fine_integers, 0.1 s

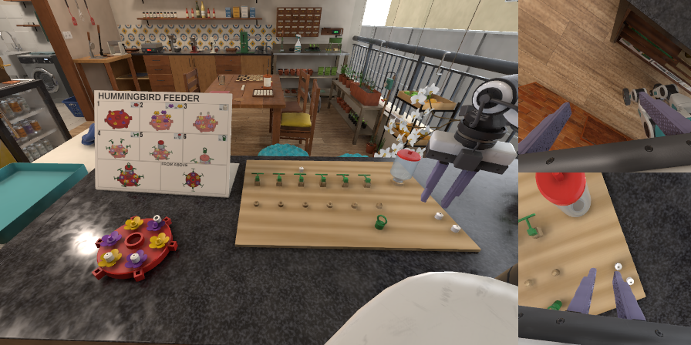R 175 -661 73, 3 -9 -100, -95 -32 0, 32. L 352 408 278, 0 0 -100, 0 -100 0, 128. Base. Head -40 34. Camera 137 -57 438, 63 -53 -56, -65 -76 0
17545,-66110,7345,25091,-18010,1214,3170,35223,40829,27843,31408,22,24,12800,0,0,0,-7020,5985

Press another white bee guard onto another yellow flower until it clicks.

15836,-68215,7184,24888,-18102,1302,3170,35239,40833,27805,31414,24,20,12800,-3,0,0,-7004,5985
